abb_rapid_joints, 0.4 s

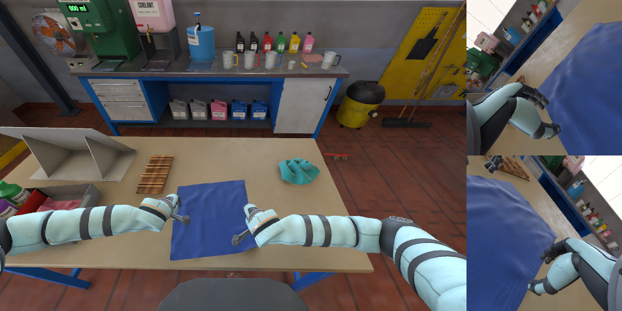R joints 40 35 -76 118 39 -100 112, 346 -53 897, -1 0 -100, 99 15 -1, 44, tips 13 12 105, 18 68 105, 3 69 105. L joints 39 58 -74 122 39 -88 117, 381 205 900, -1 1 -100, -99 -11 1, 39, tips 13 -13 104, 18 -65 106, 4 -65 106. Torso joints 371. Base. Head 0 45. Camera 85 1 1504, 69 0 -72, 0 -100 0
T_ROB_R: MoveAbsJ [39.6,34.6,-75.6,118.2,39.3,-100.0,111.8], vmax, fine, tool0;
T_ROB_R: g_MoveTo 44.4;
T_ROB_R: Set_thumb [13.0,11.5,104.6];
T_ROB_R: Set_index [17.9,68.1,105.5];
T_ROB_R: Set_middle [3.4,68.9,105.3];
T_ROB_L: MoveAbsJ [38.9,57.7,-73.7,121.8,39.2,-87.6,116.8], vmax, fine, tool0;
T_ROB_L: g_MoveTo 39.4;
T_ROB_L: Set_thumb [12.7,-13.3,104.3];
T_ROB_L: Set_index [17.9,-65.3,105.6];
T_ROB_L: Set_middle [3.7,-65.4,105.5];
Set_torso [371.5];
Set_base [0.0,0.0,0.0];
Set_head [0.1,45.0];

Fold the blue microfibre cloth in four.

T_ROB_R: MoveAbsJ [42.6,32.6,-73.7,111.7,41.0,-96.2,109.1], vmax, fine, tool0;
T_ROB_R: g_MoveTo 41.8;
T_ROB_R: Set_thumb [12.9,14.5,104.1];
T_ROB_R: Set_index [17.9,65.1,105.2];
T_ROB_R: Set_middle [3.4,67.8,105.3];
T_ROB_L: MoveAbsJ [38.5,57.1,-74.0,120.3,38.1,-86.4,116.3], vmax, fine, tool0;
T_ROB_L: g_MoveTo 39.5;
T_ROB_L: Set_thumb [12.9,-13.3,104.4];
T_ROB_L: Set_index [17.9,-65.5,105.6];
T_ROB_L: Set_middle [3.7,-65.0,105.0];
Set_base [0.0,-0.2,0.0];
